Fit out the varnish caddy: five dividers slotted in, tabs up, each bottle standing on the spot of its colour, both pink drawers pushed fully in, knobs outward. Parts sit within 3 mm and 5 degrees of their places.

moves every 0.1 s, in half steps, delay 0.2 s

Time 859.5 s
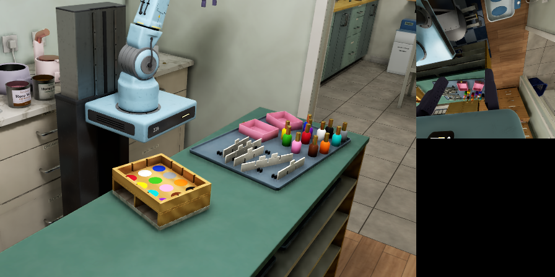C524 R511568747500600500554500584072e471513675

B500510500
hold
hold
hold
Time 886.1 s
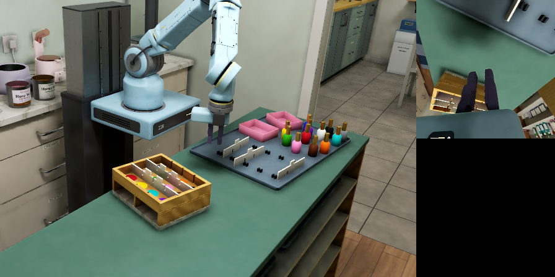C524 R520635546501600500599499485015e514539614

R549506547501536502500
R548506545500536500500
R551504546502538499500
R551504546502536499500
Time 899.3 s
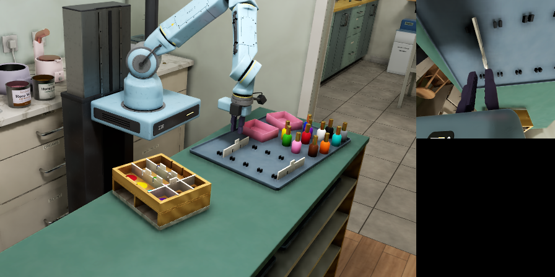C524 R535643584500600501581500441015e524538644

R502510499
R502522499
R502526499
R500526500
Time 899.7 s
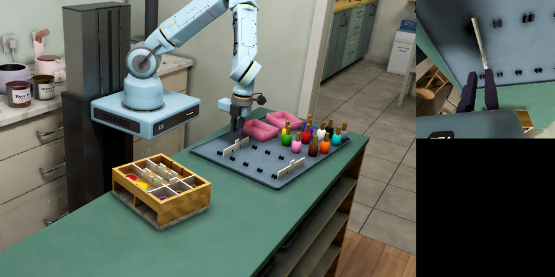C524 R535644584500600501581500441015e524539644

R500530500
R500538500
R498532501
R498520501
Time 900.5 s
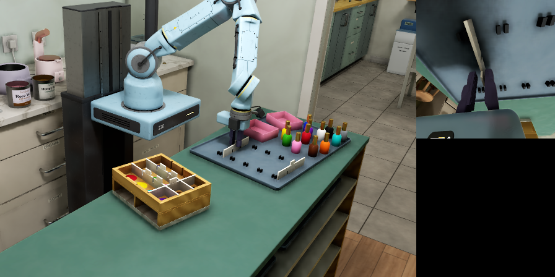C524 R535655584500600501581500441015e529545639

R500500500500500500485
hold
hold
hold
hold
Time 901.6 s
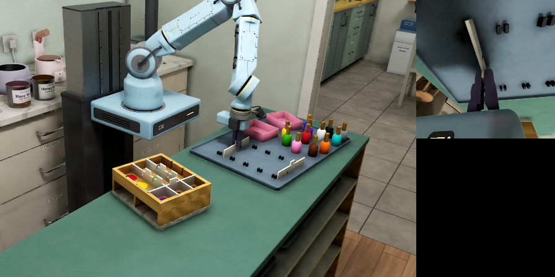C524 R535654584500600501581500441003e528544640

R480446467e480476497
R465446445500502500500
R451460427500504500500
R444472415500506500500
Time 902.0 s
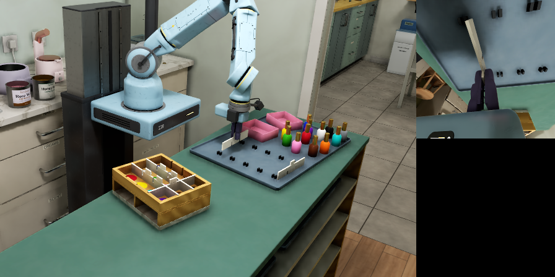C524 R532645580500600501581500441003e525541640

R442474411500508500500
R443474413500506500500
R442476411498506501500
R442476411498506501500
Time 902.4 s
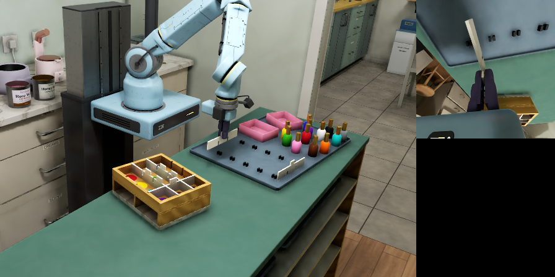C524 R520639562500600501578500437003e520539628

R443476413500506500500
R443474413500508500500
R443474413500508500500e476518436
R442474411500506500500e473522433
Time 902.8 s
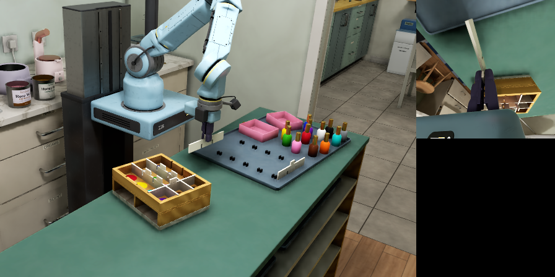C524 R508634543500600501575500434003e514540613

R444478415500506500500e467522434
R443476413500506500500e462524433
R442474411499506498500e458528433
R445482417497506499500
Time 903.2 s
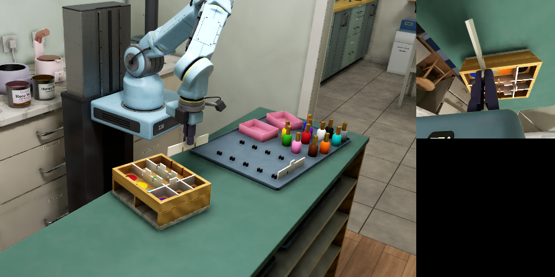C524 R496628524500600501571501430003e508544599

R450494423498506501500
R459514437
R474542457500502500500
R487550479
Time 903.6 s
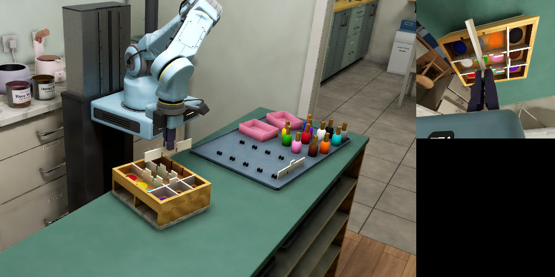C524 R483626505500600501568500427003e497553582

R495540493
R497524499
R500510500
hold
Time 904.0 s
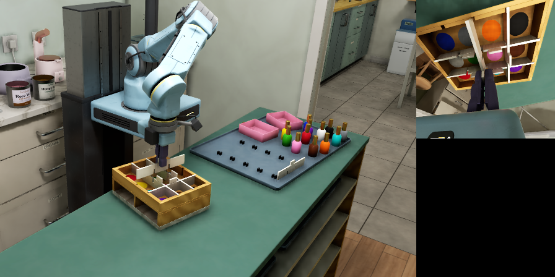C524 R481634502500600500568500427003e496558578

hold
hold
R501506502
R501514502
R502514499499502498500
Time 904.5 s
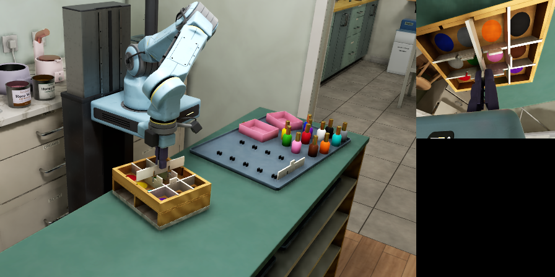C524 R481635502500600500568500427003e496559578

R499508498
R497504503500500500500
hold
R503502501
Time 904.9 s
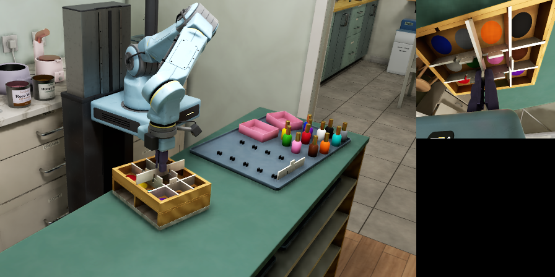C524 R481637502501600500567499426003e496559577

R506502500
R504502498
R500504500
hold
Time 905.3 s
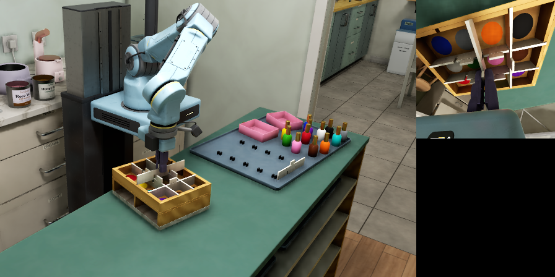C524 R482638502500600500567500426003e497560577

hold
hold
R500504500
R501510502
R501512502
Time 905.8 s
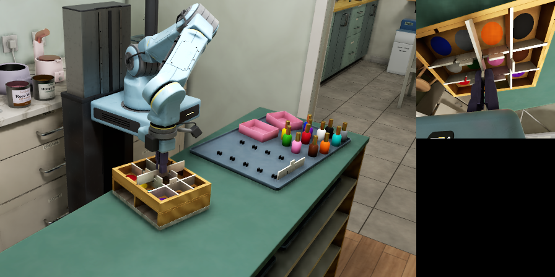C524 R482638502501600500567500426003e497560577

R500508500
R499506498
R497504497
hold
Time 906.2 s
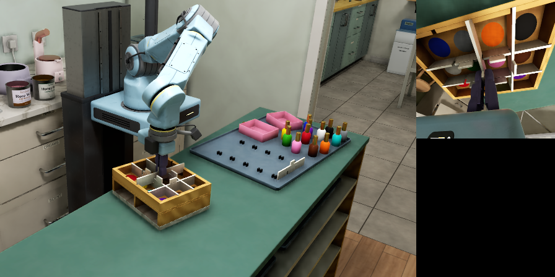C524 R482640502501600500567500426003e497561577

R503506501
hold
hold
hold
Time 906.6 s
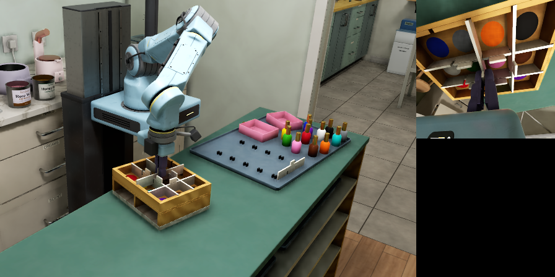C524 R481641502501600500567500426003e497561576

R500504500
R500510500
R500512500
R500510500
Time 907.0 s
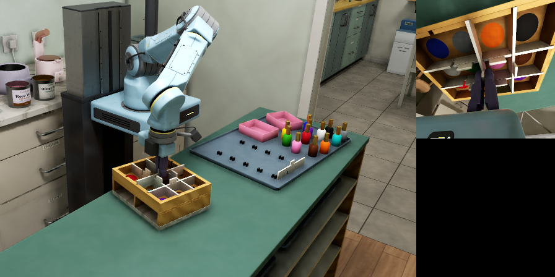C524 R482641502501600500567500426003e497561576

R500506500
hold
R500502500
hold
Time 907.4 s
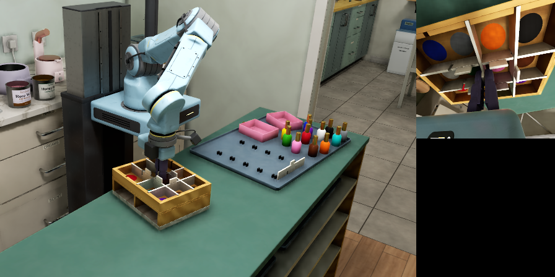C524 R482643502501600500567500426003e497562576

R500502500500500500510
R500502500500500500509
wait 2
R500498500
R502484499
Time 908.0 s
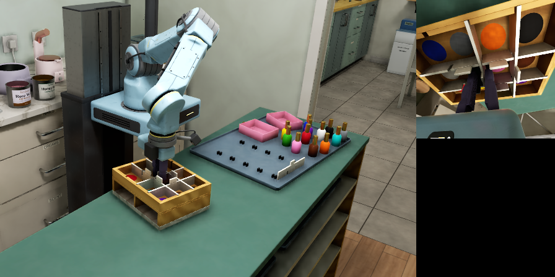C524 R482644502501600500567500426015e497562576

R504466500
R513452506
R525450514
R553468530
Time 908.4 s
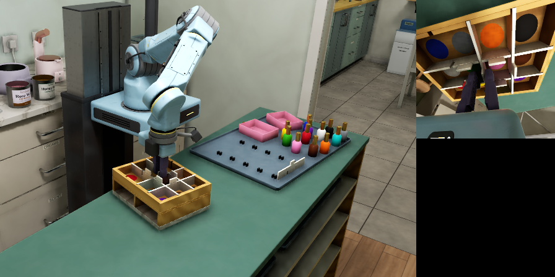C524 R482640502501600500567500426015e497561577

R581488545500498500500e552484548
R599502553500496500500e560492553
R599504553500496500500e557494555
R596504552500496500500
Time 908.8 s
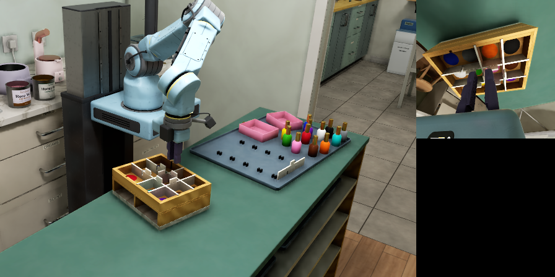C524 R493633508501600500568499427015e503556584

R599506553500496500500
R600508555
R600506555500496500500
R597504553
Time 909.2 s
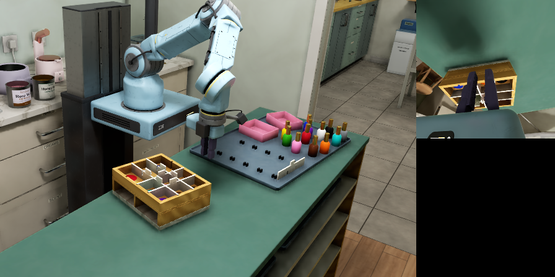C524 R514634519501600500570499429015e514555596

R599506553500496500500
R599506553500496500500
R597506553500496500500e540520544
R596504552500496500500e538522541
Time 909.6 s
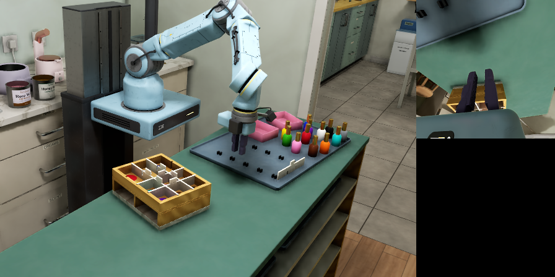C524 R535635531501600500572499430015e523556606

R600506555502496499500e535524538
R597506553502496499500
R591508549500496500500
R580514543
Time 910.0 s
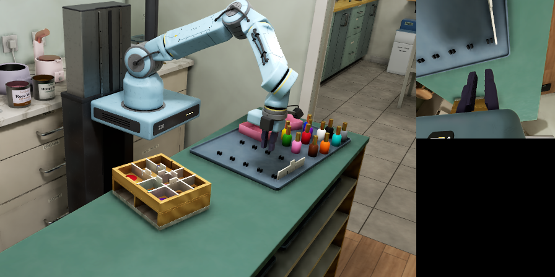C524 R557636543500600500574500432015e531560616

R560522532500498500500
R534526519
R514528507
hold
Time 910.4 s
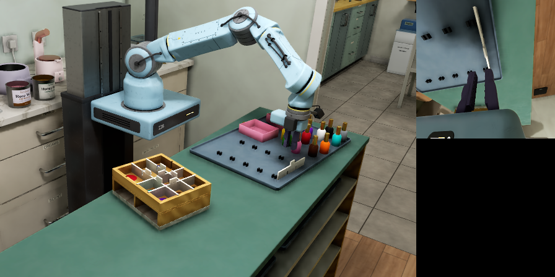C524 R574639552500600500575500434015e537566620

R499506498
hold
hold
R500510500
